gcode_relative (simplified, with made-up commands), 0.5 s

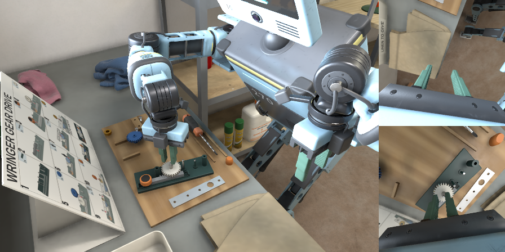R 512 -10 877, 0 0 -100, -61 80 0, 17. L 364 311 1027, 0 0 -100, -100 0 0, 48. Base. Camera 766 515 1466, -41 -66 -64, -83 56 -4

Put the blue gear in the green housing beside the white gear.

T1 G91 G1 X10.3 Y-91.4 Z4.8 A0.1 B0.2 C5.8 S65.7
